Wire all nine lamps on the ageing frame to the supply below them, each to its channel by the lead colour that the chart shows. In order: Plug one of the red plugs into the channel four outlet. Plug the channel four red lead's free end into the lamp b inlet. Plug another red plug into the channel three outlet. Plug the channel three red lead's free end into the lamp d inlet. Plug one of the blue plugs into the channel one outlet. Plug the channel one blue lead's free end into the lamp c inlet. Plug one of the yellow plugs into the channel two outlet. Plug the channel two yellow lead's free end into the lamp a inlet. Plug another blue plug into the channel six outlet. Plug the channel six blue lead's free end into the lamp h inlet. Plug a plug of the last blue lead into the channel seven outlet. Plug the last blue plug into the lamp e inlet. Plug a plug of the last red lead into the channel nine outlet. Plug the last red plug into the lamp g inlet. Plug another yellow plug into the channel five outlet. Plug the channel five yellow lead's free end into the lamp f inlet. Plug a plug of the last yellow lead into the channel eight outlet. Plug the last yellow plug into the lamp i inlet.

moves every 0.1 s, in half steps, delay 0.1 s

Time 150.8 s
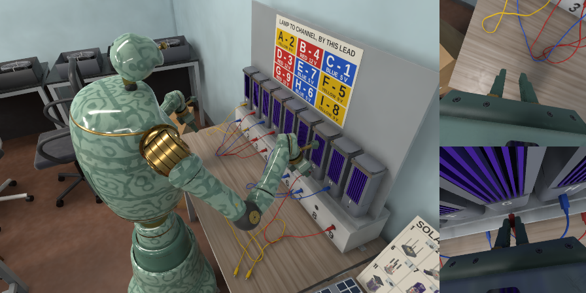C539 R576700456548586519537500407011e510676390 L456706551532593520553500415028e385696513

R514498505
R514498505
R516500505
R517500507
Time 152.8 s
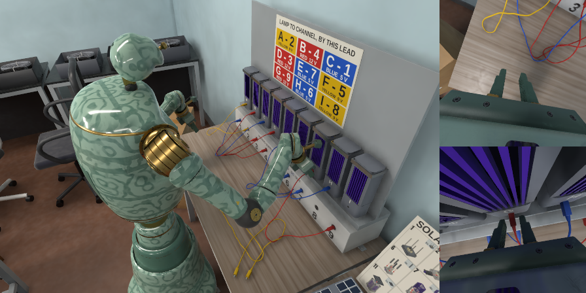C539 R579700457548586520537500407028e511676391 L456706551532593520553500415028e385696513

R457480484500496500500
R433478479500488500500
R411492476498470501500
R395510477498452501500
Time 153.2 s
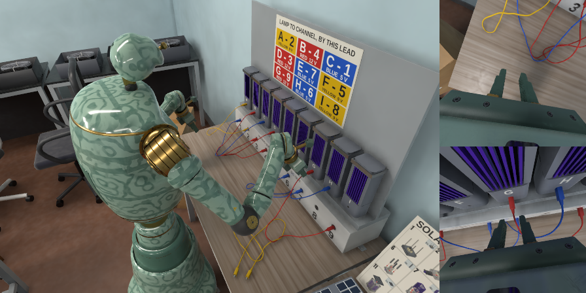C539 R565696452546585524547500412028e506678381 L456706551532593520553500415028e385696513

R387528483500440503500
R386538489500432503500e452496416
R386540499500428503500e454494432
R384538507501428502500
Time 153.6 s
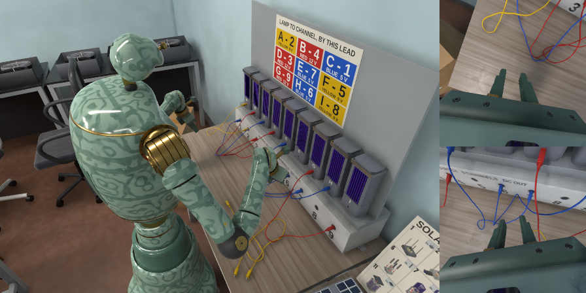C539 R541703450529586542583500444028e496678364 L456706551532593520553500415028e385696513

R384530507500428500500
R384526503498426501500
R390534501500426503500e483492473
R396550499500428503500
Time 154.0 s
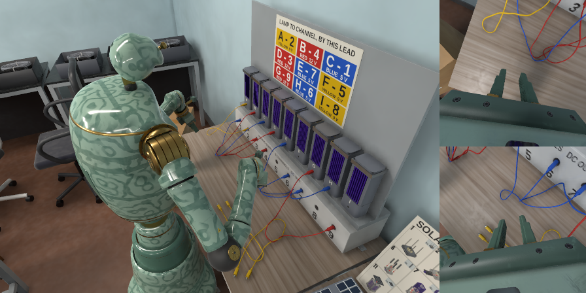C539 R519709451507586550599499487028e492675357 L456706551532593520553500415028e384696513

R407570498500430500500
R420582499500436500500
R436580504498450501500
R454572508498466501500e479528525
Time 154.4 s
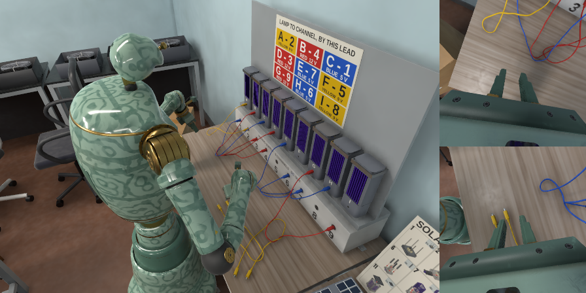C539 R499727451481587546592500539028e487678357 L456706551532593520553500415028e385696513

R474552512500482500500
R487532509
R496514505
hold
